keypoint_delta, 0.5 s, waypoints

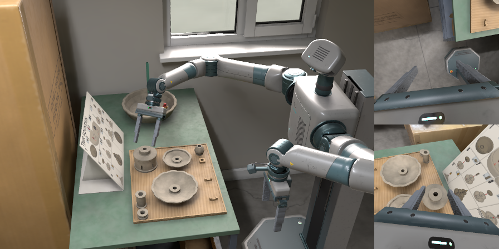R -186 1177 1521, -21 77 -61, -95 0 32, 74. L 289 1088 1017, 0 100 0, -12 0 99, 128. Base. Camera 1321, 0 58 82, 100 0 0

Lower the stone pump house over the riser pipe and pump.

R500510500500500499500500499 L500500500500500500500500500 B500500500
